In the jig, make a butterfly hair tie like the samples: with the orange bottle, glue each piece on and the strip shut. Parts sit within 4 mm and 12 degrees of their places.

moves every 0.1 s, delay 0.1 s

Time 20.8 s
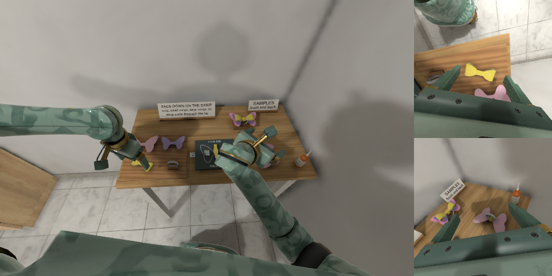C553 R553614332565547560568500426110e560617249 L434634320500600500407500537097e378546287 E507553

R516499495500505500460 L501509498500502500500
R530499491500509500460 L501517495500503500500
R541498488500512500474 L501518496
R547498486500514500500 L501514498
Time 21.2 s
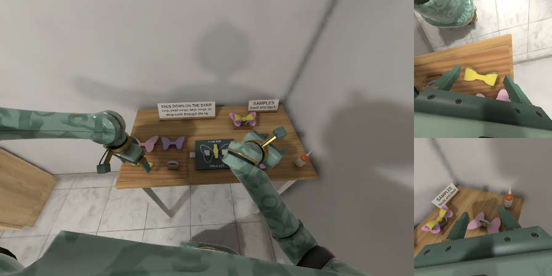C553 R562614330570547554561500421051e561617247 L434639318500600500408500539097e379548288 E507553

R550499485500516500500 L501511499
R547503486500515500500 L500508499
R535518490500510500500 L500505500
R523532495500506500500 L500502500
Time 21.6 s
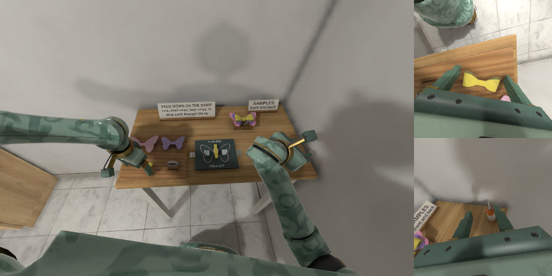C553 R582615324580547538543500410048e565618244 L434644318500600500408500539097e380550289 E507553

R514536498e516500492
R509532501
R508525503
R509519504
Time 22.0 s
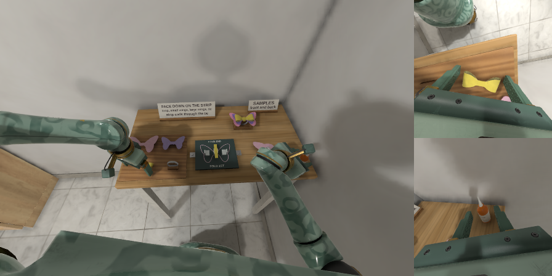C553 R588629324581547535539500408048e572618240 L435644318500600500408500539097e380551289 E507553

R511515504 L500499500500501500500
R512514505
R510511504
R507508503
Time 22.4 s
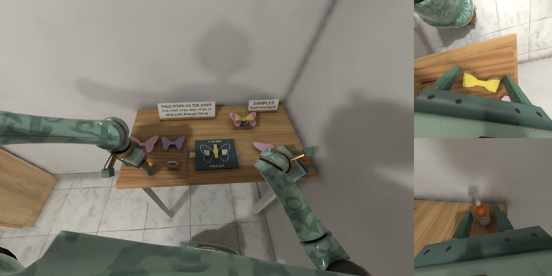C553 R593636326581547535539500408048e576617241 L435644318500600500408500540097e380551289 E507553

R504504502
hold
R500500500
hold
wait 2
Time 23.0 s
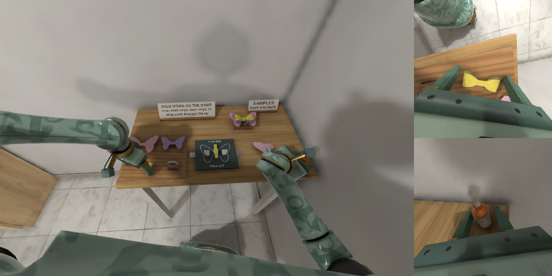C553 R594638327581547535539500408048e577617241 L435644318500600500408500540097e380551289 E507553

R500500499
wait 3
R500499500500500500497 L500500499500500500497
L500500499500500500496
R500500500500500500497 L500500500500500500497
hold
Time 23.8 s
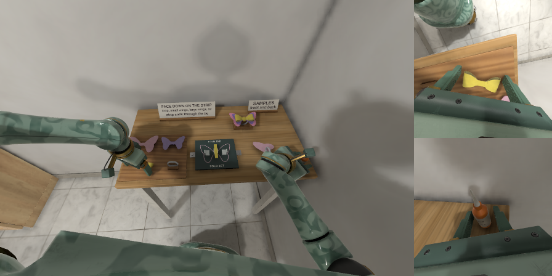C553 R594638327581547535539500408045e577617241 L435644318500600500408500540093e380551289 E507553

R500499499500500500497 L500500500500500500497
R500499499
R500500500500500500497 L500499499500500500497
R500500500
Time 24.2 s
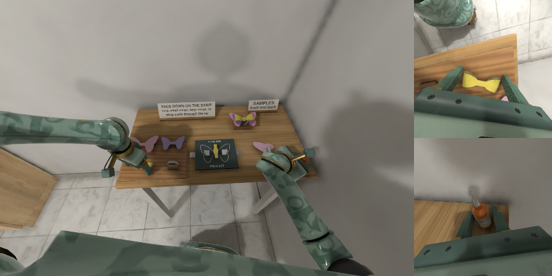C553 R594638327581547535539500408039e577617241 L435644318500600500408500540088e381551289 E507553

R500499500500500500497 L500499500500500500497
hold
R500500499500500500497 L500500500501500500497
hold
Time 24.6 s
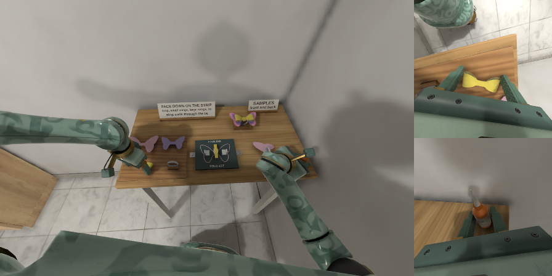C553 R594638327581547535539500408033e577617241 L435644318500600500408500540083e381551289 E507553

R500500500500500500497
L500500499500500500496
R500499500500500500497 L500500499500500500508
hold
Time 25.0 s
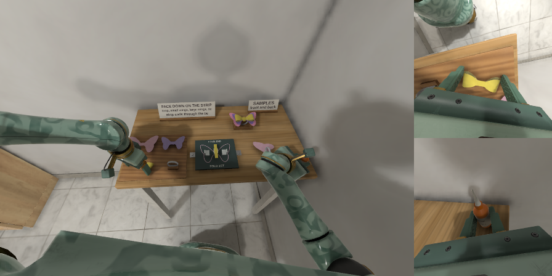C553 R594638327581547535539500408027e577617241 L435644318500600500408500540082e380551289 E507553

hold
R500500499500500500496
R500500500500500500508
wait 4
R500482499
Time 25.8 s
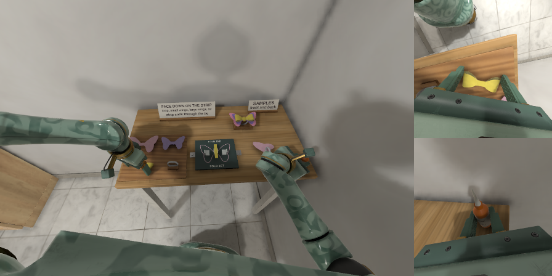C553 R594638327581547535539500408027e577617241 L435644318500600500408500540082e380551289 E507553

R499464499501500500500
R494457501504500503500
R487460503509499507500
R477472506518498515500
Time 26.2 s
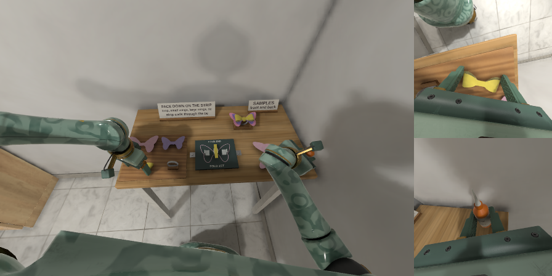C553 R593626327580548536540503408027e575617242 L435644318500600500408500540082e380551289 E507553

R469486508527497523500e497503489
R464493509531497527500e502503483
R461494510531496528500
R458495509527496529500
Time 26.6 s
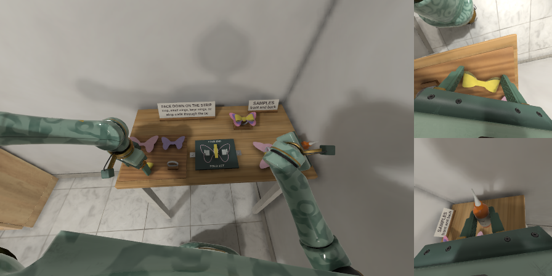C553 R580618330562554557535546419027e573618238 L435644318500600500408500540082e380551289 E507553

R457497508522495532500
R455499508516494536500
R453500508510493539500
R452500507508492540500
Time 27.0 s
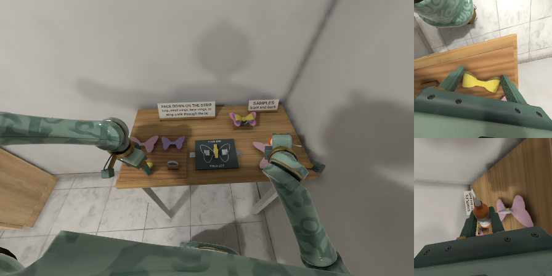C553 R562617334531554579508581442027e571619231 L435644318500600500408500540082e380551289 E507553

R451500507506492541500
R452500506501493540500
R452501505496493539500e493500506
R452503503488493537500
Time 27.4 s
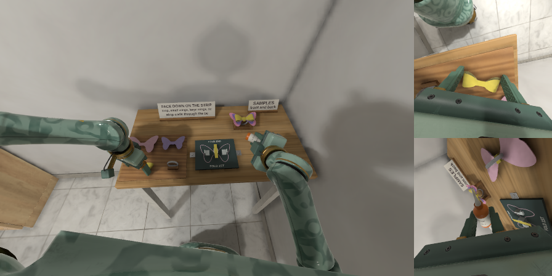C553 R541617337489554584465576446027e566620229 L435644318500600500408500540082e380551289 E507553

R452504502481492536500
R452504502478491535500
R454504501479491534500
R463509500483493528500
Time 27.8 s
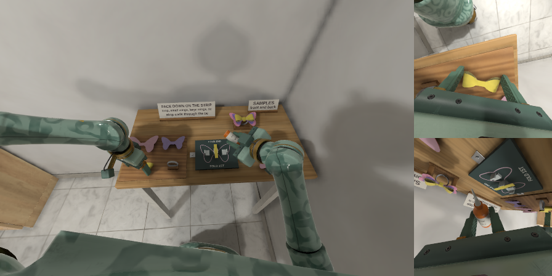C553 R520618338451556567440534428027e561619237 L435644318500600500408500540082e380551289 E507553

R473515500487495520500e491498507
R486517500493497510500e493499502
R495515500
R500509499
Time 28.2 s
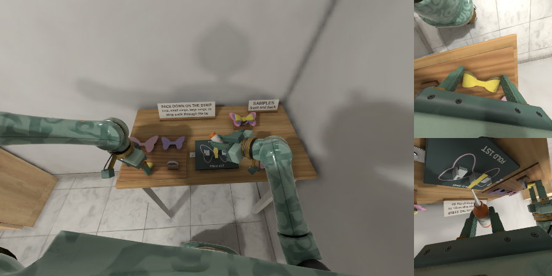C553 R508624338431549552440500420027e557618241 L435644318500600500408500540082e380551289 E507553

R501503499500500500500
hold
R500500500
hold
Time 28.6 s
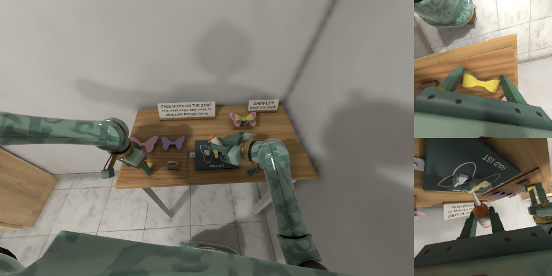C553 R508626338430549552440500420027e557619240 L435644318500600500408500540082e380551289 E507553

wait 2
R493501506
R486503512
R482505514
R482505513500499500500
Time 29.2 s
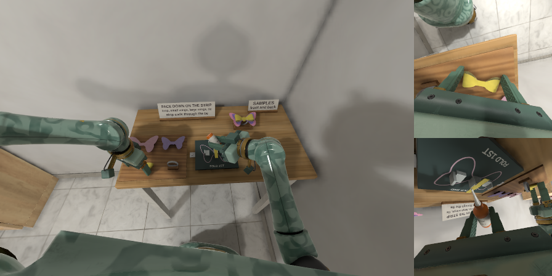C553 R505627341430549552440500420027e556618243 L435644318500600500408500540082e380551289 E507553

R483504513
R484503513
R487504510e500497511
R492504506e506498508
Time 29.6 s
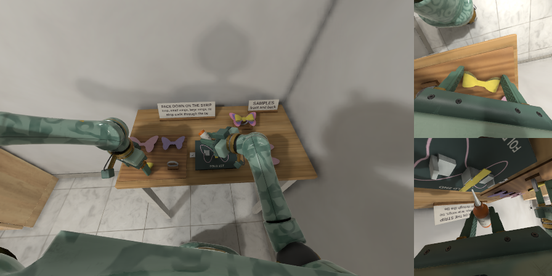C553 R497629347430549551441500419027e551616249 L435644318500600500408500540082e380551289 E507553

R497506503
R499506501 L500500500
hold
hold
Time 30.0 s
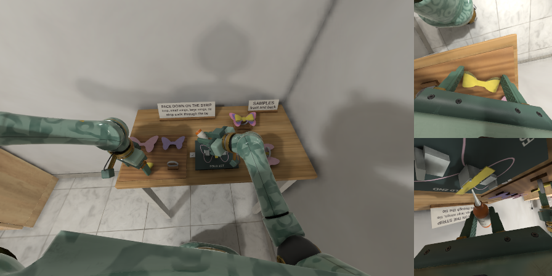C553 R495632349430549551441500419027e553615251 L435644318500600500408500540082e380551289 E507553

hold
hold
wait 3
R506491499 L500483500
R514483497 L502467500500499500500
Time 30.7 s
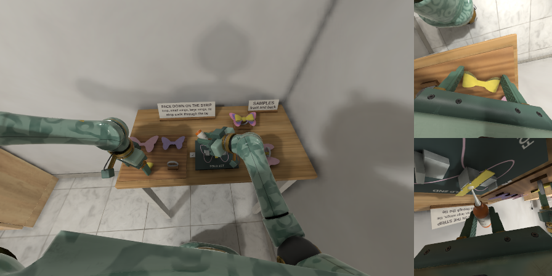C553 R495632349430549551441500419027e553615251 L435643318500600500408500540082e380551289 E507553

R530485494 L515465501499497500500
R544491492 L531472504499494500500
R551493492e533503491 L544484508499492501500
R553492492e534501491 L550495509500491500500
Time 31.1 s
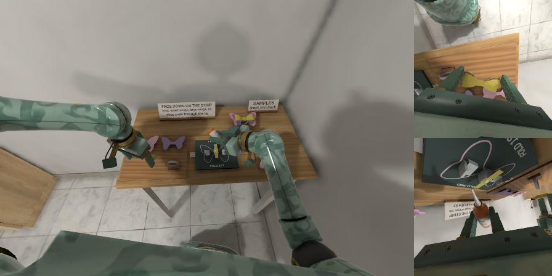C553 R510626346430550552441500420027e561616250 L443630320500600500406500534082e382546291 E507553

R552492491e535499491 L552500510500490500500
R549493491e534497491 L553500509500490499500
R542494493e529496492 L553500509500490499500
R534495495e523496494 L553500509500490499500
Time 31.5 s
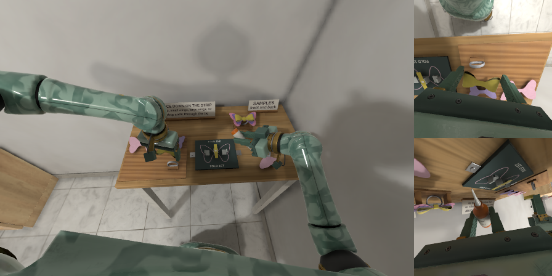C553 R532623343430549551441500420027e576616245 L466630324500600499402500519082e399545306 E507553

R522497496 L552500510501490500500
R511498497 L552500509501490500500
R504499499 L552500509500490499500
L550501509500490499500
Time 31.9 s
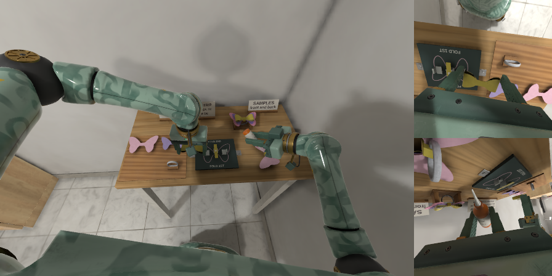C553 R540621341430549551441500419027e583615243 L488630329499600500400499504082e421546316 E507553

L544506508500493499500
L536511507501496499500
L523512505
L513509503501499500500
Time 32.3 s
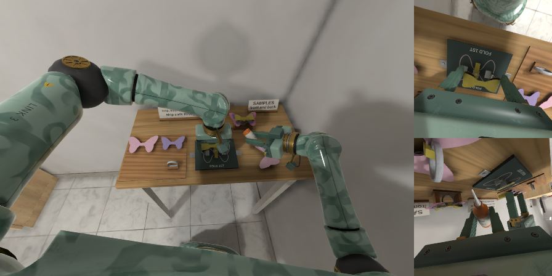C553 R540622341430549551441500419027e583615243 L506633332500600500400500494082e440549318 E507553

L505505501
hold
hold
L500500500
hold
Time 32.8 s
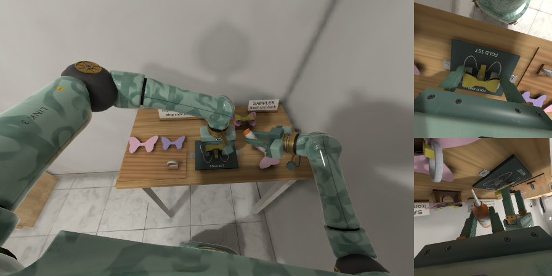C553 R540622341430549551441500419027e583615244 L508635333500600500400500494082e444552318 E507553

hold
hold
L500506499
L500512498500501500500
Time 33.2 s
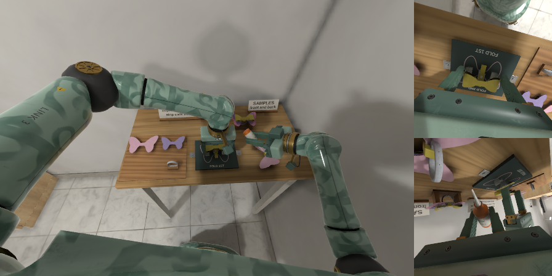C553 R540622341430549551441500419027e583615244 L509636333500600500400500494082e444552318 E507553

L501512498
L500509498
L500507499
L499506500
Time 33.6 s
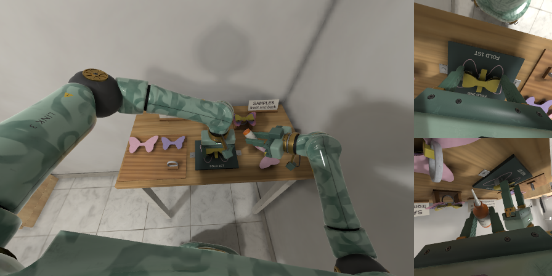C553 R540622341430549551441500419027e583615244 L509641332500600500400500495082e445555317 E507553

hold
hold
L500501499500500500514
hold
